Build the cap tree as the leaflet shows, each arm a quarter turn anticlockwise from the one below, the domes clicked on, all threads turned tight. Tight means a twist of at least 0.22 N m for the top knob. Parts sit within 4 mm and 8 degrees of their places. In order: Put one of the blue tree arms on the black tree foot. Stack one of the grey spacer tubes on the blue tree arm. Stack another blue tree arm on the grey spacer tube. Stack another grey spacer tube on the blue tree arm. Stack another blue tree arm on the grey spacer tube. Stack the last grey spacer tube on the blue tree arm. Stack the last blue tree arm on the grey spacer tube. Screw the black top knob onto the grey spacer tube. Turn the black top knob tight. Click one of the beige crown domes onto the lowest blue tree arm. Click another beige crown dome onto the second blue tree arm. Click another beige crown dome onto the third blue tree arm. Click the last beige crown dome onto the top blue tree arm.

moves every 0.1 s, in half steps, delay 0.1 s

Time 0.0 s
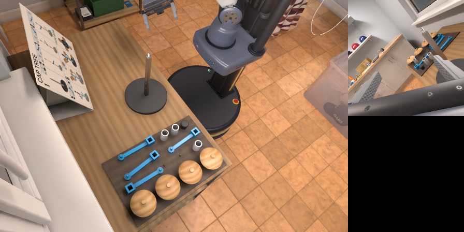C561 R516683454526512404411542481110e550608501

hold
B500503497
B499512491
B497524482
B496536473
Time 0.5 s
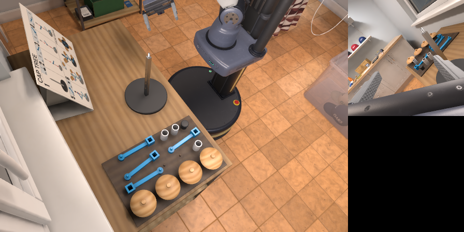C561 R516683453524511404411542483110e551608500

B495546465
B495554459
B495560454
B495564451
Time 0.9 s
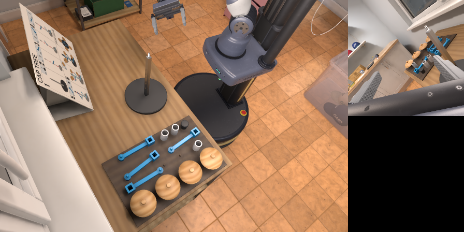C561 R525683447513511402409542493110e563608491

B494563451
R500500500 B494564451
B495558456
B495553459
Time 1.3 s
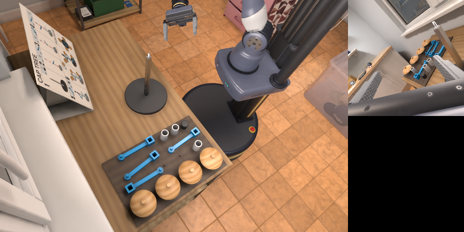C561 R535683437499512401409542506110e579608476

B496544466
B497534474
B498523482
B498511491
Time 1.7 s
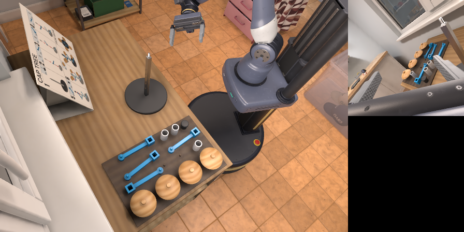C561 R540683430489512401410542515110e588608463

hold
hold
hold
hold
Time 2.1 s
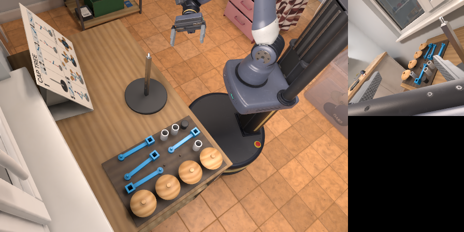C561 R540683430488512401410542515110e590608462

R509514478506490504460
R515530454513478507460
R520542438519470511460
R521548435520468512460
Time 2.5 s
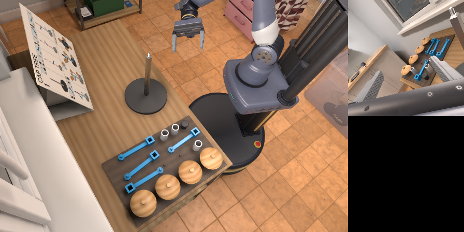C561 R542687424499517402408538508095e588609460

R522550433521466514460
R523548435521466514460
R522548433521468514500
R520548434519470515500
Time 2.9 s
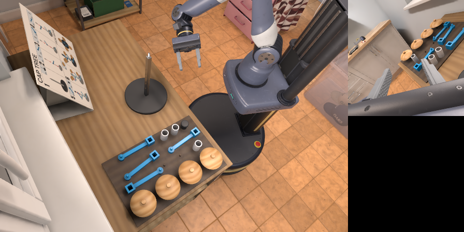C561 R547698409520533408405528489059e582610451

R521548435518468518500
R521548435517468520500
R520548434517470520500
R518548435514472520500
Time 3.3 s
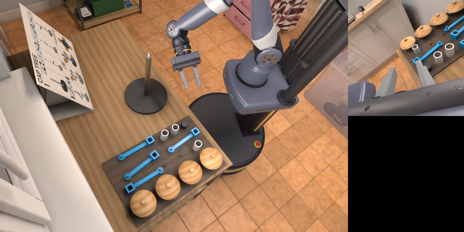C561 R551709394535549420406518469041e579611441

R517548437514472520500
R517548437514472522500
R516546438512472523500
R514544439512474523500
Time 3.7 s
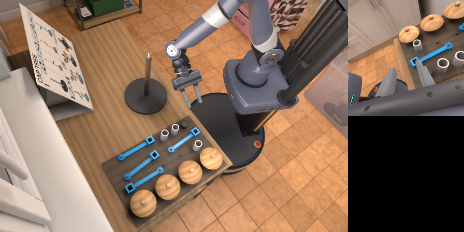C561 R555721378543564436414507449041e576614426

R513538446508478521500
R510530459505482515500
R505516479
R502504495502498504500
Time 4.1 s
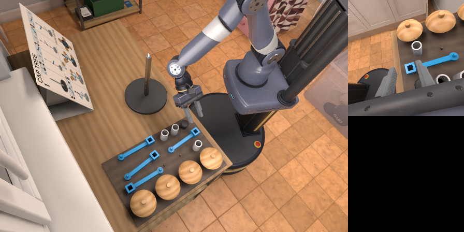C561 R557728369544572445421501438041e576616418

hold
hold
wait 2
R501498502
R502496504
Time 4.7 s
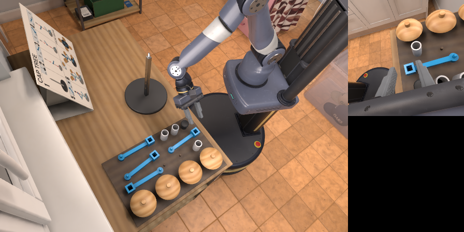C561 R557728369543572446421500438041e576616417

hold
hold
hold
R504520495
R509540491
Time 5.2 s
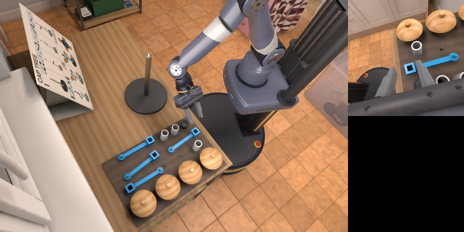C561 R557727369543572446421500438041e577615418

R513552486500498500500
R514556484
R511552486498498501500
R509544491
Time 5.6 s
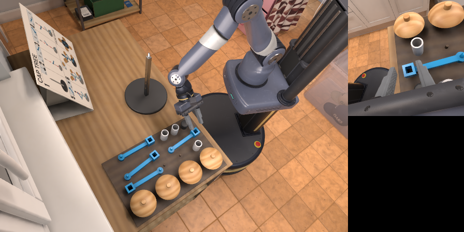C561 R559738366544572446422500437041e571621413

R508536494
R506530495
R504518498
R503508501500500500477
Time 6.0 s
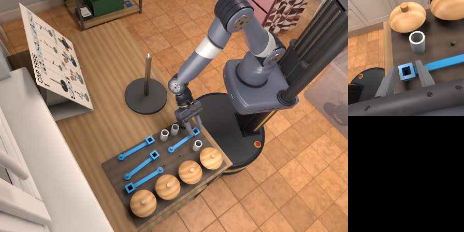C561 R560747364544572446422500437041e566627409

hold
hold
hold
R501494502
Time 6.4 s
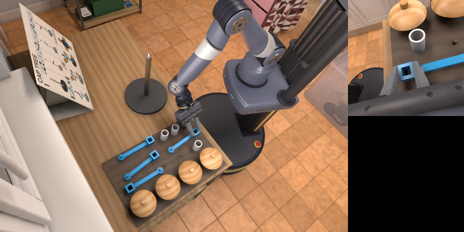C561 R561748364544572446422500437029e566628409

R501472502500502500500
R499446503500506500500
R498420501500518500500
R497404499500534500500
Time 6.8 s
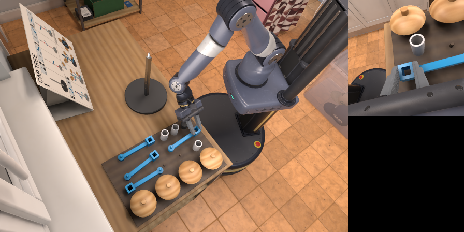C561 R560740364542572444420500440029e573620413

R495396503500544500500
R492392511500550500500
R491396527498552501500
R490402543498552501500
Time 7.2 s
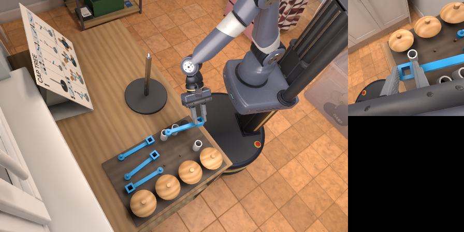C561 R559720365524572435406500466029e588607421

R490408555499550498500
R486410561500550500500
R478414563500552500500
R471416562500552500500
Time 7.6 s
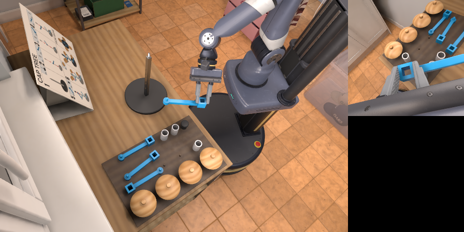C561 R557700376497572430400500504029e615597434

R452426560500552500500
R435436558500554500500
R416446556502554499500
R404454554503554501500
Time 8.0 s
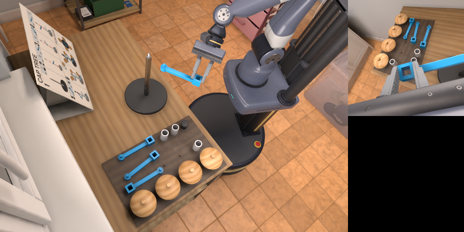C561 R545682390467572438412501548029e636597440

R399462549501552502500
R404468545501548502500
R420474536501538502500
R438480527501530502500
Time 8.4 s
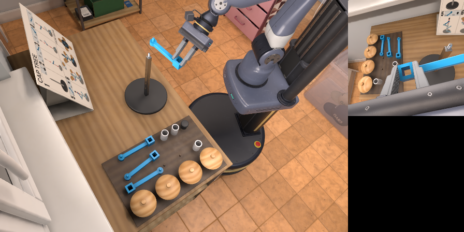C561 R527675400449572453432501574029e632596439

R465490515
hold
hold
R500500500500502500500
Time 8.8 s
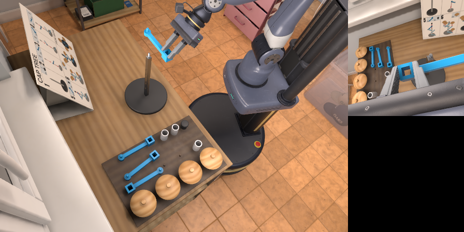C561 R519672403443572460443500582029e629596438

hold
hold
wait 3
R500502500
hold
